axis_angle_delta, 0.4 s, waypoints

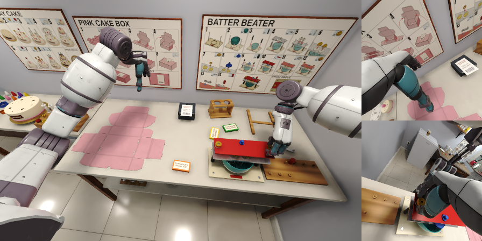R 503 -360 196, 1 1 -100, -97 23 -1, 25, tips 21 34 153, 34 79 154, 9 80 154. L 743 287 348, 0 0 -100, -100 0 0, 119, tips 21 13 152, 30 -130 154, 6 -130 154. Base. Camera 106 10 749, 68 8 -73, 12 -99 0

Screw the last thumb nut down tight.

right position: 0.1 0.1 0.0; rotation: -0.11 0.04 0.99 9.6; gripper: 0.7; thumb: 0.2 1.0 -0.3; index: -0.1 -0.5 -0.1; middle: -0.1 -0.5 -0.1
left position: 0.0 0.0 0.0; rotation: -0.97 -0.13 -0.19 0.1
base: 0.0 0.0 0.0
